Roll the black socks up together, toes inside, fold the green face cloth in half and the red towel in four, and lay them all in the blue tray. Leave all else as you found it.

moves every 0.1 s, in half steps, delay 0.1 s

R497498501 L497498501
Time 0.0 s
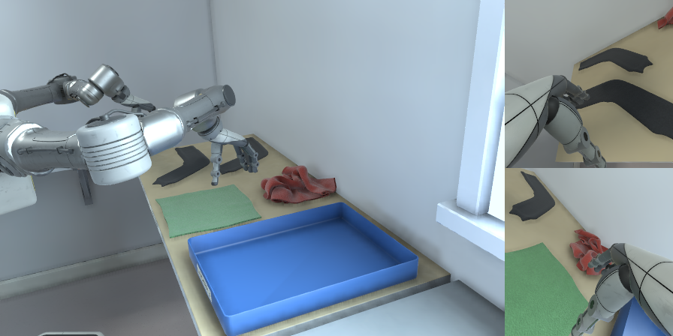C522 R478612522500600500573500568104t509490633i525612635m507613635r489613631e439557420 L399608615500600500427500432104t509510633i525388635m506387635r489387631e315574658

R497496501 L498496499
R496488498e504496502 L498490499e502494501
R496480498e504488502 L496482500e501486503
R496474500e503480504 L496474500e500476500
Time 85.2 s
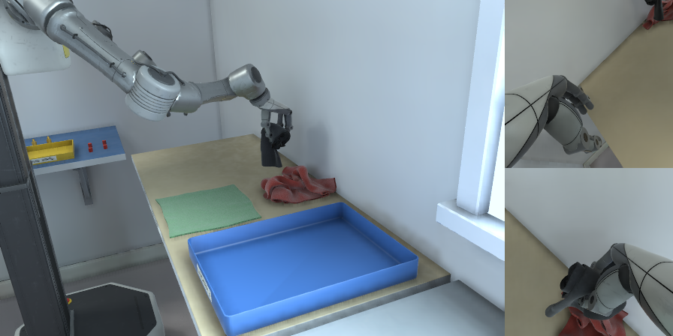C522 R511609585500600500583500555011t516532634i526558636m507561635r489555632e438551499 L415606674501600501401502485050t513483634i525416635m506416636r489416631e328532729

Rt502517495
Rt502517495
Rt502517495
Rt502517495
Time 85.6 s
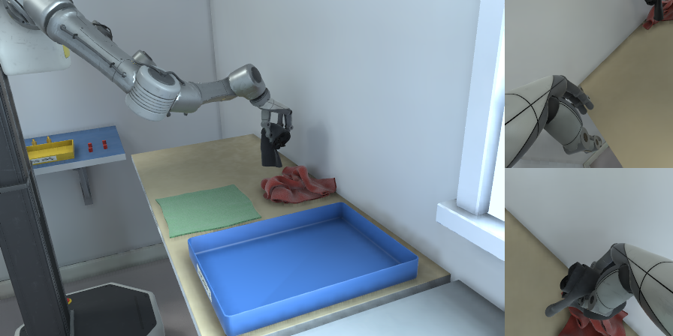C522 R511609585500600500583500555011t516532634i526557636m507561635r489555632e438550499 L415606674501600501401502485050t513483634i525416635m506416636r489416631e328532729

Rt502517495
Rt502517495
R498486499t502517495
R498472499t502517495
R498464499t502517495
R498464499t502517495
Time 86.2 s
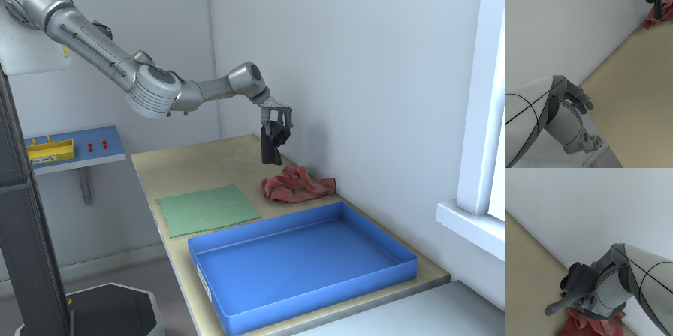C522 R511607585501600500583499555011t516532634i526557636m507561635r489555632e438549499 L415606674501600501401502485050t513483634i525416635m506416636r489416631e328532729

R498474499t502517495
Rt502517495
Rt502517495
Rt502517495
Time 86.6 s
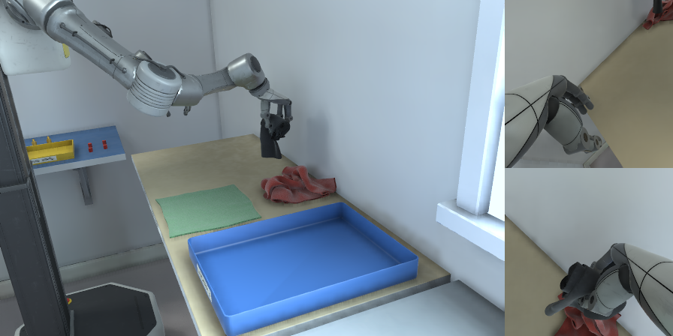C522 R511602585500600500583499555011t516532634i526557636m507561635r489555632e440547498 L415606674501600501401502485050t513483634i525416635m506416636r489416631e328532729

Rt502517495
Rt502517495 B500498500
Rt502517495 B499493500
Rt502517495 B498485500
Rt502517495 B498476500
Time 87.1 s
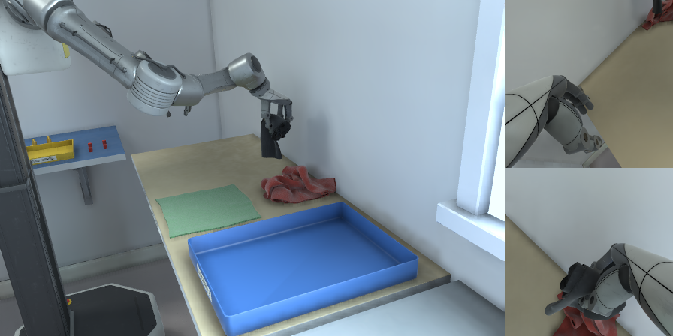C522 R512602584500600500583500555011t516532634i526557636m507561635r489555632e440547497 L416606672502600500401502485050t513483634i525416635m506416636r489416631e328532728

R499498491502502501500t502517495 B497468500
R501500492t502517495 B496460500
Rt502517495 B495452500
Rt502517495 B495446501
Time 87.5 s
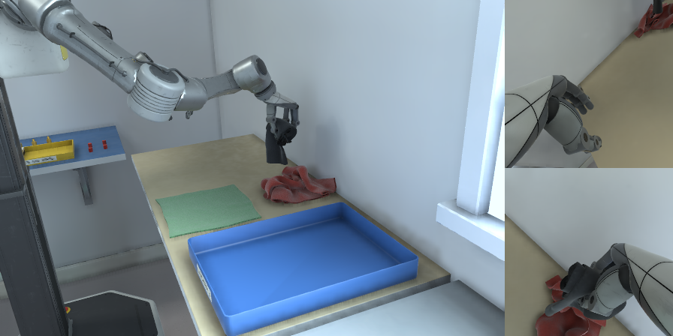C522 R516602569500600500584500554011t516532634i526557636m507561635r489555632e444547484 L420606657502600500401502485050t513483634i525416635m506416636r489416631e332532715

Rt502517495 B495442501
Rt502517495 L499498497 B494437500
Rt502517495 B493433500
Rt502517495 B493431500
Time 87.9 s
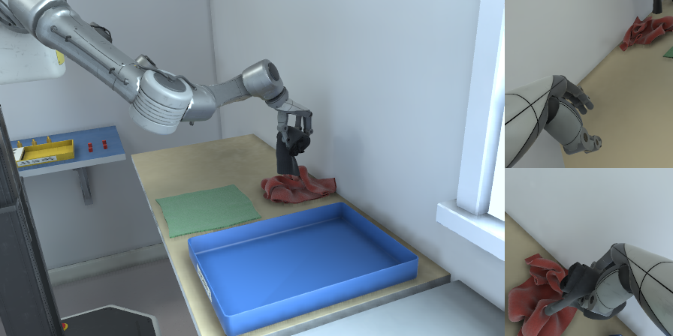C522 R524602545500600500584500555011t516532634i526557636m507561635r489555632e451548460 L428606632501600500401502485050t513483634i525416635m506416636r489416631e339532691

Rt502517495 B493430500
Rt502517495 B493429500
Rt502517495 B493430500
Rt502517495 B493434500
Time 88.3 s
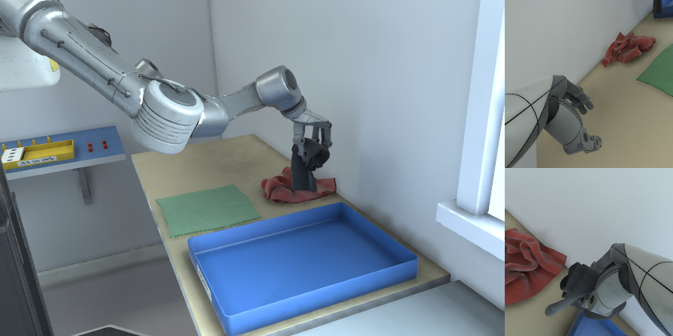C522 R533602515500600501584500555011t516532634i526557636m507561635r489555632e460548431 L437605603501600501401502485050t513483634i525416635m506416636r489416631e348532662

Rt502517495 B494436500
Rt502517495 B494440500
Rt502517495 B495446500
Rt502517495 B495452500
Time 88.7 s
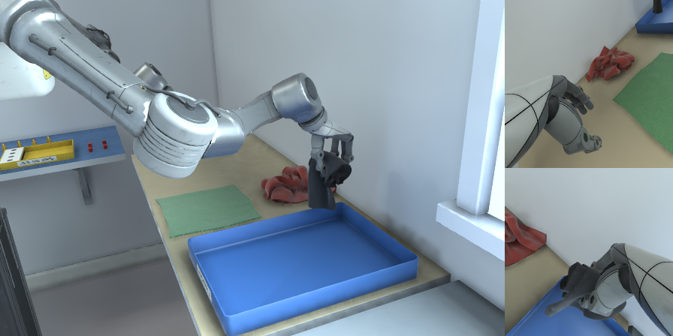C522 R541602489500600501584500555011t516532634i526557636m507561635r489555632e468548404 L445605577501600501401501485050t513483634i525416635m506416636r489416631e356532636

Rt502517495 B496459500
Rt502517495 B497467500
Rt502517495 B498474500
Rt502517495 B498483500
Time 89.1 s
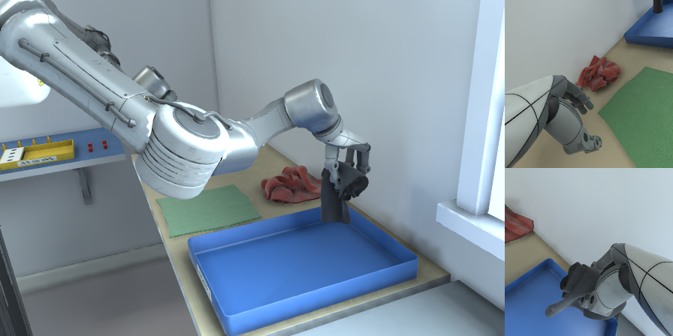C522 R546602473500600501584500555011t516532634i526557636m507561635r489555632e474548387 L450605560501600501401501485050t513483634i525416635m506416636r489416631e362532618

Rt502517495 B499492500
Rt502517495
Rt502517495
Rt502517495
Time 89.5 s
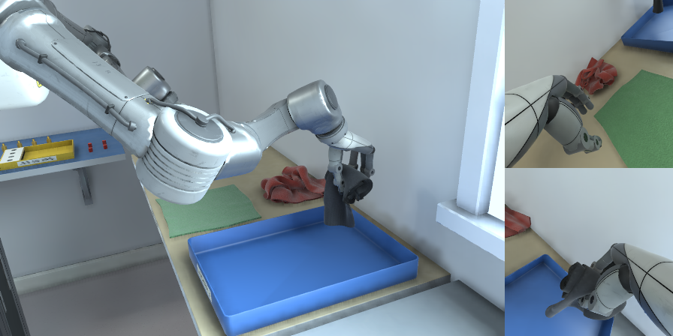C522 R547602470500600501584500555011t516532634i526557636m507561635r489555632e475548382 L451605558501600501401502485050t513483634i525416635m506416636r489416631e363532614

Rt502517495
Rt502517495
Rt502517495
Rt502517495
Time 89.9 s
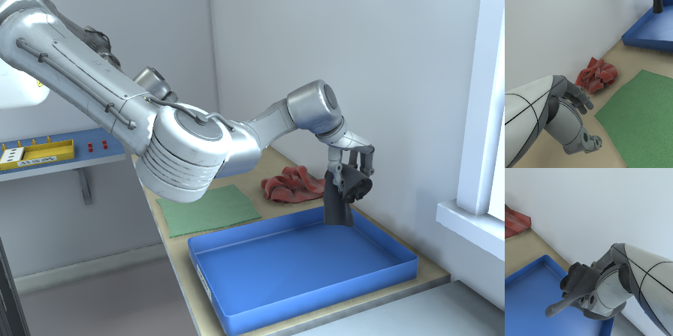C522 R547602470500600500584500555011t516532634i526557636m507561635r489555632e475548382 L451605558501600501401502485050t513483634i525416635m506416636r489416631e363532614

Rt502517495
Rt502517495
Rt502517495
Rt502517495
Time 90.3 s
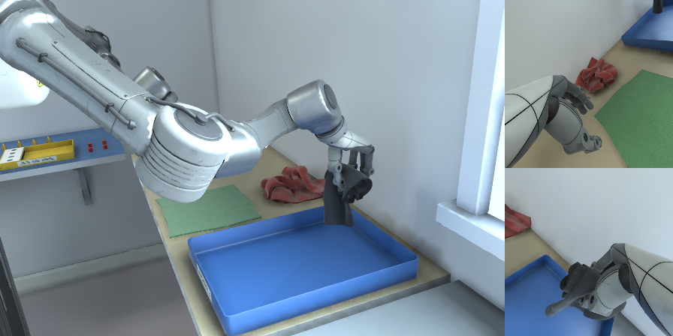C522 R547602470500600500584500555011t516532634i526557636m507561635r489555632e475548382 L451606558501600501401502485050t513483634i525416635m506416636r489416631e363532614

R504504500502500496500t502517495 L499502497
R513510505505500493500t502517495 L499506497
R526520511507500488500t502517495 L498514495
R537528515511500485500t502517495 L498518495
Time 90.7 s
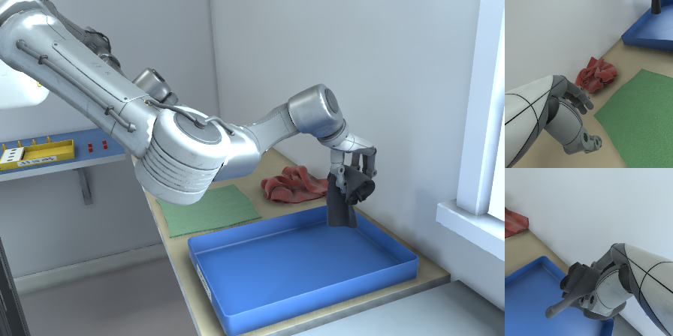C522 R549603471503600503584496555011t516532634i526557636m507561635r489555632e475549383 L451607558501600501401502485050t513483634i525416635m506416636r489416631e363532613

R541536515511500483500t502517495 L500520496
R537542515511500483500t502517495 L500520496
R526546511508500486500t502517495 L498514495
R514546503t502517495 L497508497
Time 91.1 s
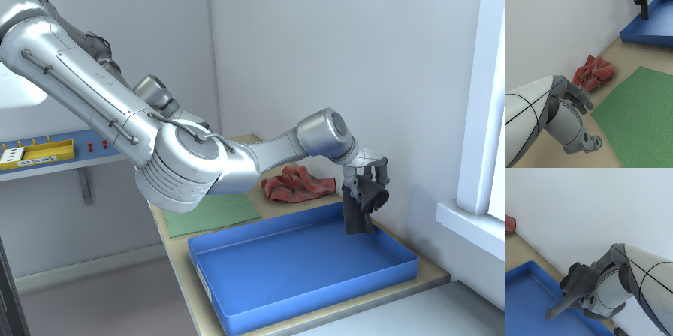C522 R558612475514599510582483554011t516532634i526558636m507561635r489555632e472555389 L451611557501600501401501485050t513483634i525416635m506416636r489416631e363536612

R499544497501500498500t502517495
R486542492499500502500t502517495
R476536484496500505500t502517495 L499498497
R471532482494500508500t502517495
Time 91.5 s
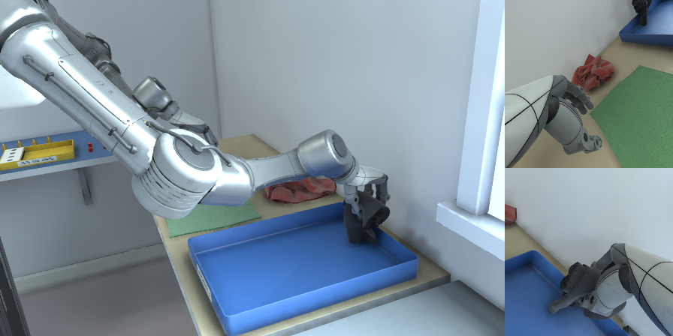C522 R558622474514599510582483555011t516533634i526558636m507561635r489555632e470559393 L451612557501600501401502485050t513483634i525416635m506416636r489416631e363537611

R470530479494500510500t502517495
R469532481494500510500t502517495
R471532482494502510500t502517495
R473532482494502508500t502517495
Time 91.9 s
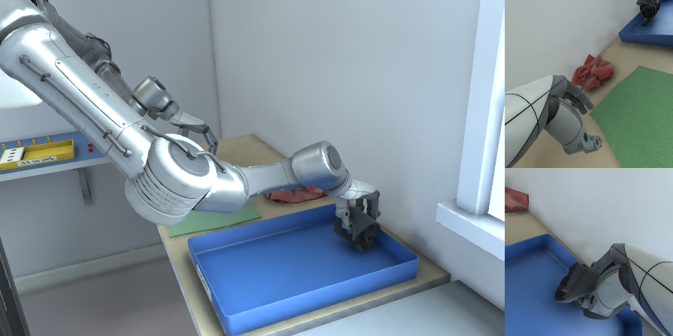C522 R551629470507600505583491556011t516532634i526558636m507561635r489555632e468560391 L451612556501600501401502485050t513483634i525416635m506416636r489416631e363537611

R478530485494500508500t502517495
R483528489494500508500t502517495 L498498499
R490520494496500505500t502517495
R493512497497500503500t502517495
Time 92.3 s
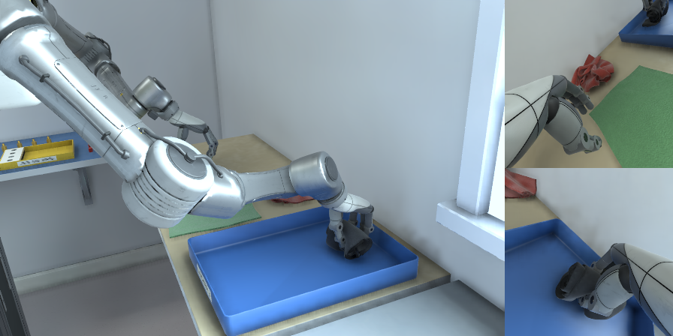C522 R547636467501600501583499555011t516532634i526557636m507561635r489555632e467561391 L451612557501600501401502485050t513483634i525416635m506416636r489416631e363537611

R494506498t502517495
Rt502517495
Rt502517495
Rt502517495
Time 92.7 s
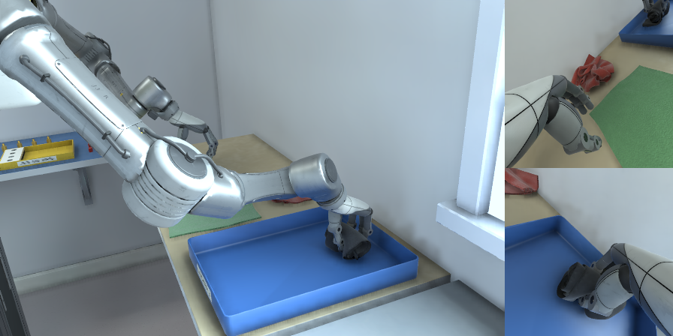C522 R547637467500600500583500556010t516532634i526557636m507561635r489555632e467562391 L451612557501600501401502485050t513483634i525416635m506416636r489416631e363537611

Rt502516496r500498499
Rt500506499i499502500m500506501r499509502
Rt497486501i501524502m500525502r500524502
Rt495472500i501534501m500536501r500542499
Rt495470499i499536498m500529499
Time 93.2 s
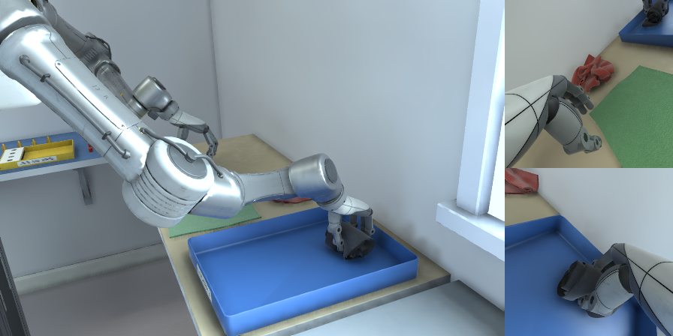C522 R546637467500600500583500555032t514526635i526572638m507577637r488572634e467562391 L451612557501600501401502485050t513483634i525416635m506416636r489416631e363537611

Rt497481498m500516498
Rt499494499i499509498r500507499
hold
hold
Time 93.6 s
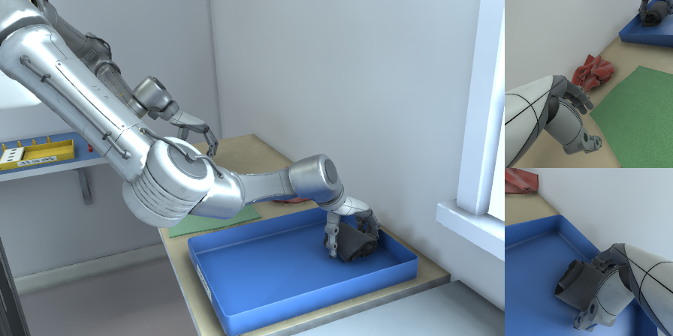C522 R547637467500600500583500555082t511502634i525600635m507600635r489599632e467562391 L451612557501600501401502485050t513483634i525416635m506416636r489416631e363537611

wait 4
R498496499
hold
hold
hold
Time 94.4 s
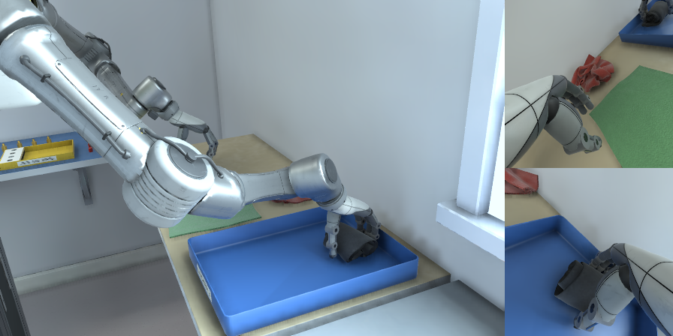C522 R547637467500600500583500555081t511502634i525599635m507600635r489600632e467562391 L451612557501600501401502485050t513483634i525416635m506416636r489416631e363537611

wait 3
R499496497
hold
hold
R498496499
R498494499
R498484499e510488496
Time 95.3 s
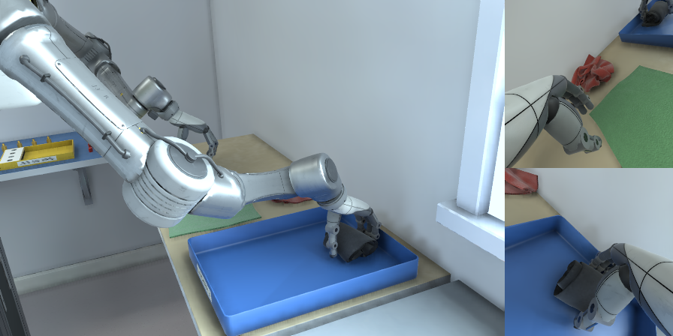C522 R547637467500600500583500555081t511502634i525599635m507600635r489600632e467561391 L451612557501600501401502485050t513483634i525416635m506416636r489416631e363537611

R498472499
R498456499
R496444500
R490438503
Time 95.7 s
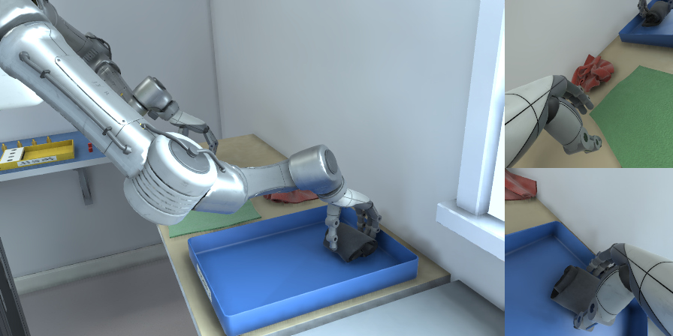C522 R547631467500600500583500555081t511502634i525599635m507600635r489600632e468559388 L451612557501600501401502485050t513483634i525416635m506416636r489416631e363537611

R479440509
R459452520
R439466533
R422480544502500501500
